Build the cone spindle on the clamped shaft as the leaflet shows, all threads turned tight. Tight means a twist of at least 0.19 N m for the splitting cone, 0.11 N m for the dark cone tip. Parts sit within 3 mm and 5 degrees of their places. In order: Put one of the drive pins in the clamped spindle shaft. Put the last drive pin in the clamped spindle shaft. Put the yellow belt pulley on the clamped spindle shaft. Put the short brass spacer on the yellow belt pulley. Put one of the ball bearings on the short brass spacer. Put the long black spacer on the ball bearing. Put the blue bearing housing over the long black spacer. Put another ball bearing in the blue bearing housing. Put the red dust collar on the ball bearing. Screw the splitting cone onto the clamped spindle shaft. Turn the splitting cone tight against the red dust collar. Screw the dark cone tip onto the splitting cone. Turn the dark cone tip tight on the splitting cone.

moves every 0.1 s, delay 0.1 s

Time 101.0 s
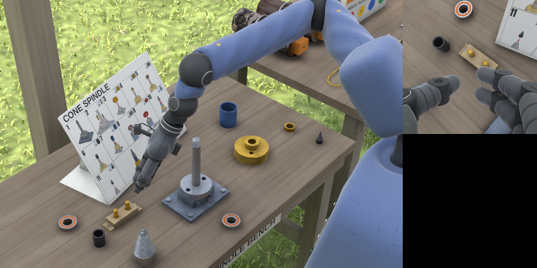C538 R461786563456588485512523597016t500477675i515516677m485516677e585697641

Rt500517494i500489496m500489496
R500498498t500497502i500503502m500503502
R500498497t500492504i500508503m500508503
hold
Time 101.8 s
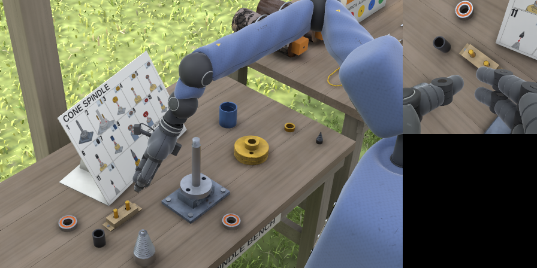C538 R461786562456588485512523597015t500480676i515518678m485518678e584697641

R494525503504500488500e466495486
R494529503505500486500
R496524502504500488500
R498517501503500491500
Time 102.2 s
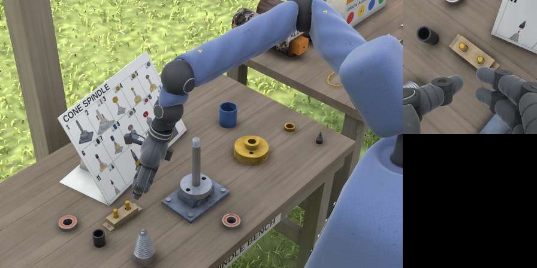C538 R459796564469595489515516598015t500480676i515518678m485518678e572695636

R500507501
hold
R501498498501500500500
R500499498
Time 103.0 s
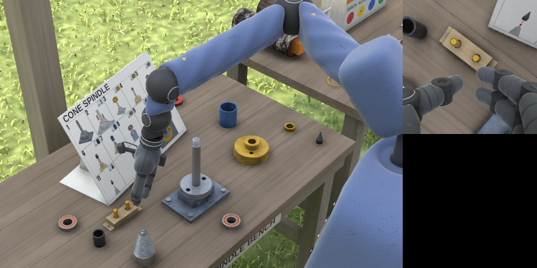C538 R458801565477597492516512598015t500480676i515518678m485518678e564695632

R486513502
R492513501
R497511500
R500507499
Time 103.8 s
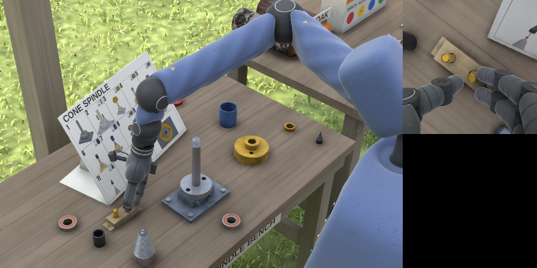C538 R452809566477597492516512598015t500480676i515518678m485518678e560701630

Rt500504500i500495500m500495500
Rt500504500i500495500m500495500
Rt500504500i500495500m500495500
Rt500499500i500501500m500495500
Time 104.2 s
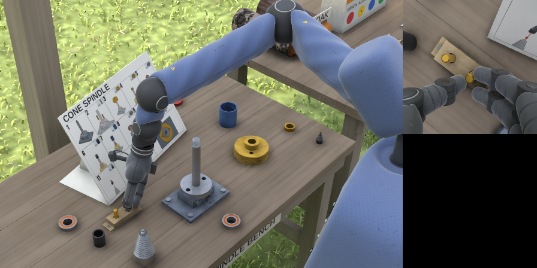C538 R452809566477597492516512598006t500485676i515513678m485512678e560701630

Rt500499500i500501500m500495500
Rt500504498i500495498m500498499
Rt500509497i500492497m500496498
Rt500512495i500489496m500495496
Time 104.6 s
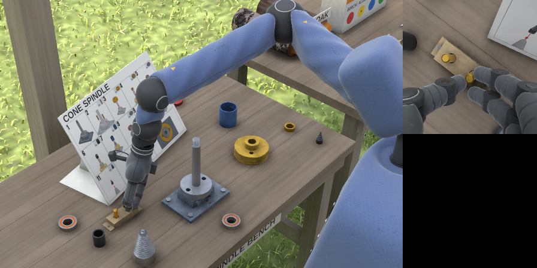C538 R452809566477597492516512598003t500484676i515514678m485508678e560701630

hold
Ri500489496
Rt500508497i500488496m500499500
hold
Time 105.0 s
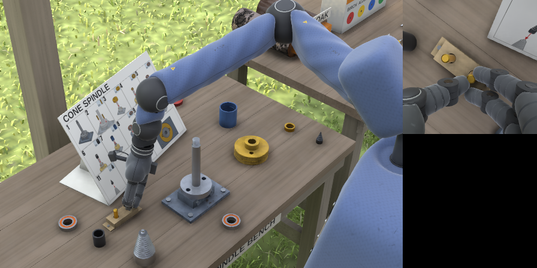C538 R452809566477597492516512598000t500488675i515513679m485504675e560701630

Ri500488495
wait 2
R500491499
R500483500
R502478505
R505480512
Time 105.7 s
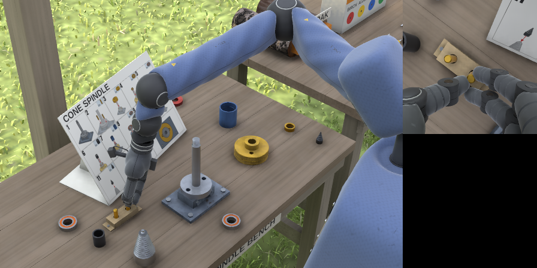C538 R452805567477597492516512598000t500488675i515513678m485503675e561699630

R510481525
R515482536
R521483543
R525484543e539489515
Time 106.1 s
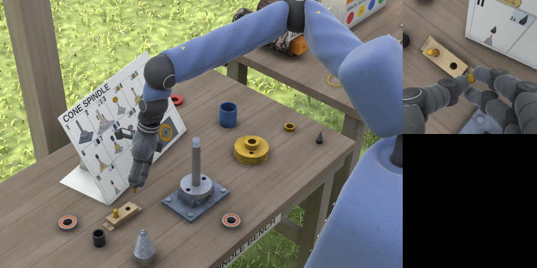C538 R457798579477597492516512598000t500488675i515513678m485503675e569694634

R529484542e542491515
R532484539e543493514
R536486536
R539486532
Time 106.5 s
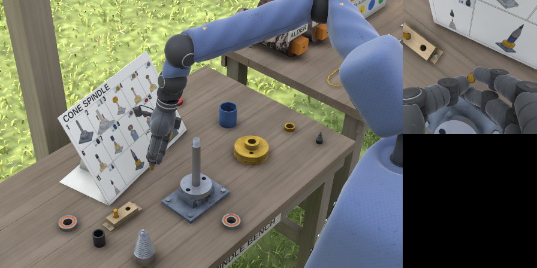C538 R471791599477597492516512598000t500488675i515513678m485503675e592690642

R544487527
R547488520i500487495m500499500
R550488511
R551490502e550498505
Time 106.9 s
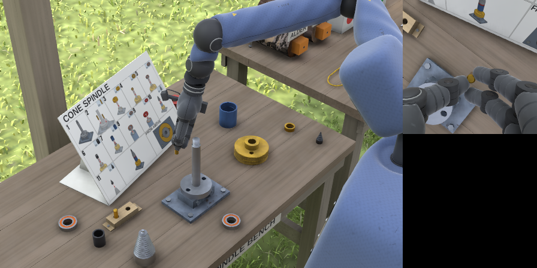C538 R488787608476597492516512598000t500488675i515513678m485503675e608689646

R550494491e546498503
R546498480
R534503470
R520508465
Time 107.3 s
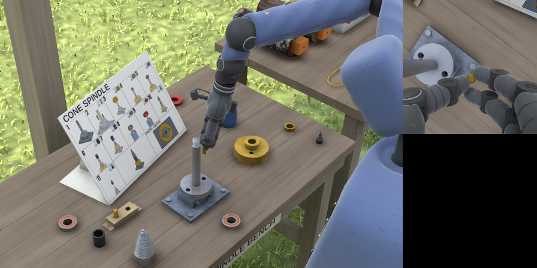C538 R510786602476597493516511598000t500488675i515513679m485503675e629689647

R506509470
R497507480
R495503489
hold
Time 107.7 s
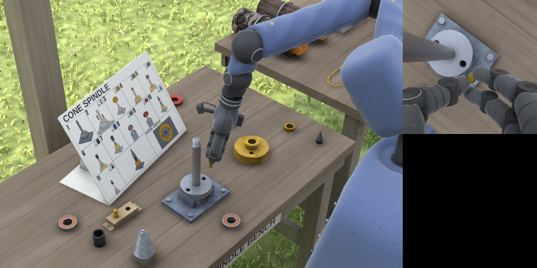C538 R510789593477597493516511598000t500488675i515513679m485503675e625690647

hold
hold
R493503492501500500500
R487507486502500500500e479500499
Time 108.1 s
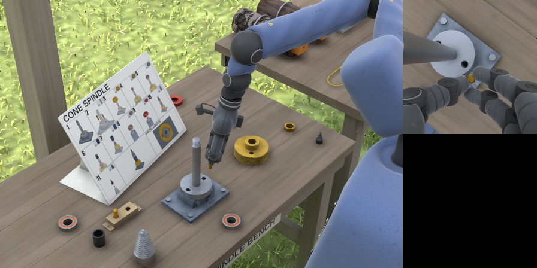C538 R510789593477597492516512598000t500488675i515513679m485503675e625690647

R487510486
R493509492501500501500t500507497i500486494m500499499
R499508496
R501506499
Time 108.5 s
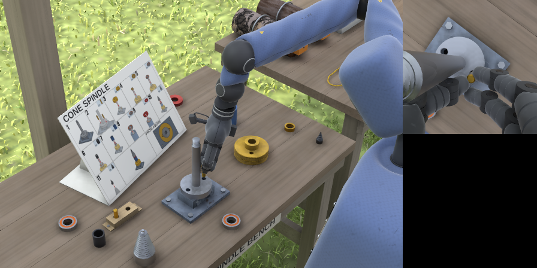C538 R506794589477597494516510598000t500488675i515513678m485503675e618691647

R500507498
R499508498
R499509498
R500509499
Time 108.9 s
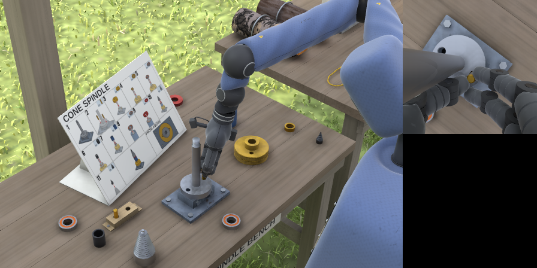C538 R506798588476597494516510598000t500488675i515513678m485503675e617694647

R501506499
hold
hold
hold
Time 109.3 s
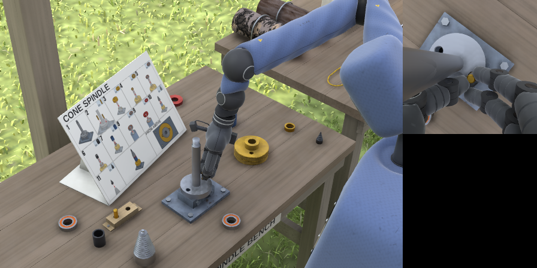C538 R506800588476597494516510598000t500488675i515513678m485503675e617695648

R499498499t500504499i500493497
R499497499t500499500i500499500
Rt500499500i500501500m500502500
Rt500497500i500503500m500503501
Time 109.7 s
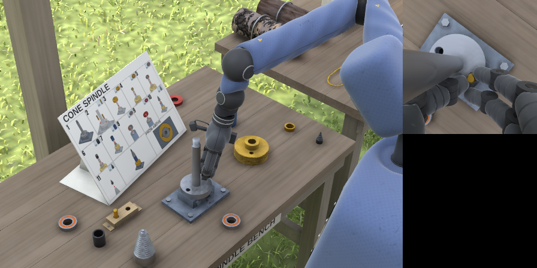C538 R506800589476597494516510598000t500487676i515514679m485503674e617695648

Rt500497500i500504500m500505501
Rt500495500i500504499m500509501
Rm500510502
Rm500509502
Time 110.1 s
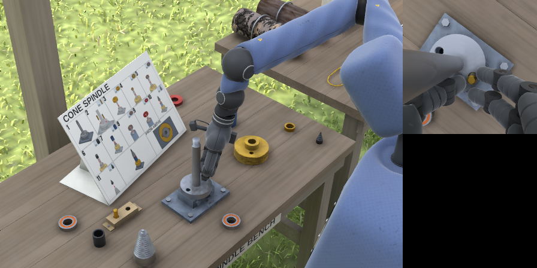C538 R506799589476597494516510598010t500482676i515518678m485511676e617695648

R501498499m500506502
R501490499m500504501
R500481497500501500500t500499501
R502475491501505500500e501483498
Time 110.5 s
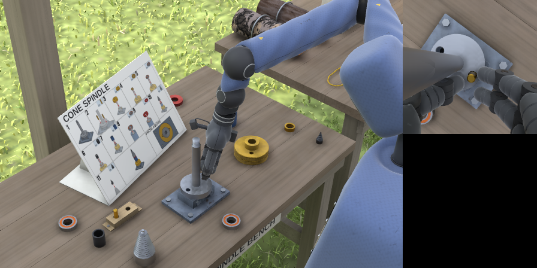C538 R506797589476597494516510598015t500481676i515519678m485517678e617695648

R506473482501510500500
R507475468500515499500i500499500
R504479456500518499500
R498483450500519499500e456464485
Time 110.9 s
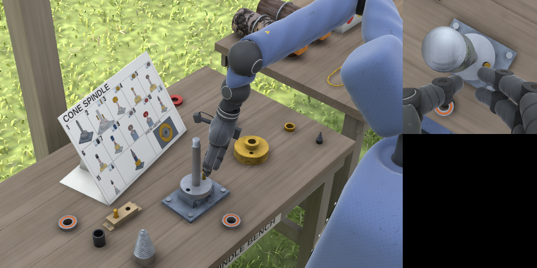C538 R508787579476597498532510594016t500480677i515519678m485518678e614687646

R494486448500519500500e448458479
R489488448500519500500e442466476
R485490449500519500500e437477474
R478492453500519500500e435482470
